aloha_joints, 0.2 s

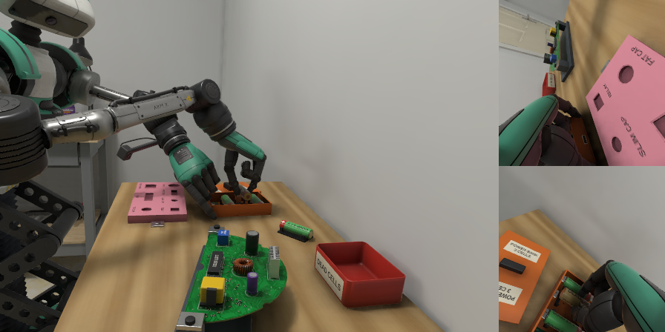R joints 72 62 -55 109 57 -71 37, 586 -245 846, -1 -1 -100, 99 12 -1, 4, tips 15 34 124, 16 60 125, 7 45 64, -10 41 57, -21 41 52. L joints 89 -6 -87 81 41 -57 3, 505 -259 812, 50 6 -86, -14 99 -1, 57, tips 14 5 125, 13 -89 126, 6 -45 63, -10 -43 56, -22 -41 51. Torso joints 150. Base. Camera 437 -944 1071, 22 95 -23, 98 -21 6
[1.547, -0.105, -1.511, 1.422, 0.718, -0.993, 0.060, 0.60, 0.014, 0.005, 0.125, 0.013, -0.089, 0.126, 0.006, -0.045, 0.063, -0.010, -0.043, 0.056, -0.022, -0.041, 0.051, 1.263, 1.076, -0.954, 1.911, 0.988, -1.240, 0.642, 0.04, 0.015, 0.034, 0.124, 0.016, 0.060, 0.125, 0.007, 0.045, 0.064, -0.010, 0.041, 0.057, -0.021, 0.041, 0.052, 0.150, 0.000, 0.000, 0.000]

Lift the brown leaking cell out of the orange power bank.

[1.545, -0.109, -1.498, 1.398, 0.768, -0.992, 0.031, 0.44, 0.017, -0.033, 0.126, 0.018, -0.049, 0.120, 0.006, -0.045, 0.063, -0.010, -0.043, 0.056, -0.021, -0.041, 0.051, 1.273, 1.073, -0.947, 1.909, 0.997, -1.254, 0.636, 0.00, 0.019, 0.061, 0.112, 0.021, 0.035, 0.113, 0.007, 0.045, 0.063, -0.010, 0.042, 0.056, -0.021, 0.041, 0.051, 0.150, 0.000, 0.000, 0.000]
